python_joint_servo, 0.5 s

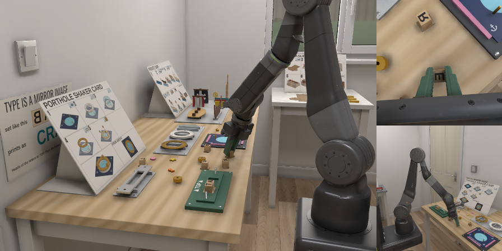R joints 25 25 114 -9 19 16, 416 -247 26, 32 -20 -92, -54 -84 0, 19. Torso joints 301. Base. Camera 179 961 452, 30 -92 -26, -95 -31 -1
arm.servo_j([0.430, 0.438, 1.994, -0.159, 0.326, 0.279])
arm.gripper.move(0.019)
torso.move(0.301)
base.move(0.000, 0.000, 0.000)

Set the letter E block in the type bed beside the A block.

arm.servo_j([0.263, 0.271, 2.033, -0.341, 0.501, 0.783])
arm.gripper.move(0.011)
